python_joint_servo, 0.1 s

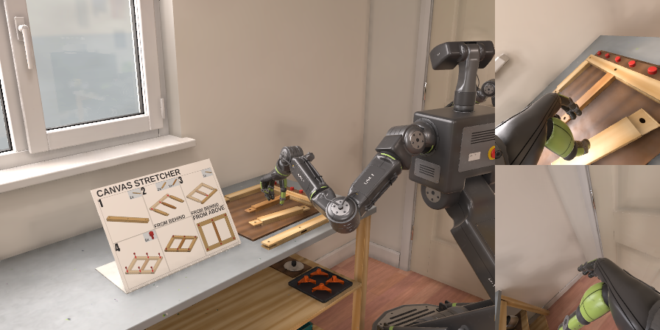R joints 10 61 32 124 78 -89 81, 418 -353 289, 35 71 -61, 80 -57 -21, 96, tips 15 -12 123, 21 106 124, 4 106 125, -13 107 122, -28 104 102. L joints -15 51 34 114 53 -79 8, 382 496 70, 1 0 -100, -99 -16 -1, 46, tips 15 -16 124, 23 -77 126, 6 -78 125, -10 -40 66, -21 -39 60. Torso joints 295. Base. Camera -1043 1278 712, 86 -41 -30, -43 -90 -2
right.servo_j([0.181, 1.063, 0.562, 2.166, 1.359, -1.548, 1.412])
right.gripper.move(0.096)
right.move_thumb(0.015, -0.012, 0.123)
right.move_index(0.021, 0.106, 0.124)
right.move_middle(0.004, 0.106, 0.125)
right.move_ring(-0.013, 0.107, 0.122)
right.move_little(-0.028, 0.104, 0.102)
left.servo_j([-0.259, 0.895, 0.598, 1.985, 0.929, -1.373, 0.133])
left.gripper.move(0.046)
left.move_thumb(0.015, -0.016, 0.124)
left.move_index(0.023, -0.077, 0.126)
left.move_middle(0.006, -0.078, 0.125)
left.move_ring(-0.010, -0.040, 0.066)
left.move_little(-0.021, -0.039, 0.060)
torso.move(0.295)
base.move(0.000, 0.000, 0.000)

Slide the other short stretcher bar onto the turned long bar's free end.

right.servo_j([0.180, 1.063, 0.561, 2.166, 1.358, -1.548, 1.412])
left.servo_j([-0.360, 0.830, 0.707, 2.041, 0.954, -1.390, 0.078])
left.move_index(0.023, -0.078, 0.126)
left.move_ring(-0.010, -0.040, 0.065)
left.move_little(-0.021, -0.039, 0.059)
